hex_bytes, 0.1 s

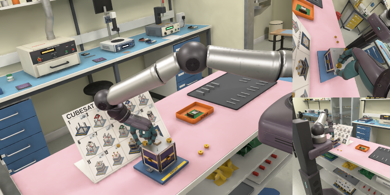R -91 594 912, 0 100 0, 100 0 7, 26, tips 14 26 124, 25 67 125, 6 68 126, -10 41 57, -22 41 52. Base. Camera 1585, -6 41 91, 99 14 0

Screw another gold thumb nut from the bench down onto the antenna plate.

8008027BE7FF7FF773B1B80B80C8008008008007FE7F77F280080080080D7E7837800800800
